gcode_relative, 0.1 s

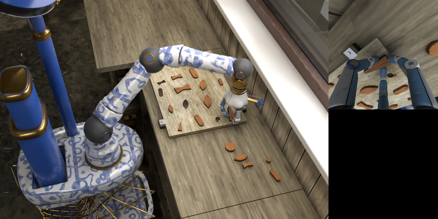R 583 -68 834, 0 0 -100, -91 -40 0, 25, tips 0 -21 147, 18 11 147, -18 11 147. Base. Camera 90 -921 1943, 16 64 -75, 97 -25 0

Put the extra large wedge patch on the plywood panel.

G91 G1 X0.0 Y0.0 Z0.0 A0.0 B0.0 C0.0 S30.6
M100 (thumb) 0.0 -1.1 0.1
M100 (middle) -1.1 0.6 -0.2
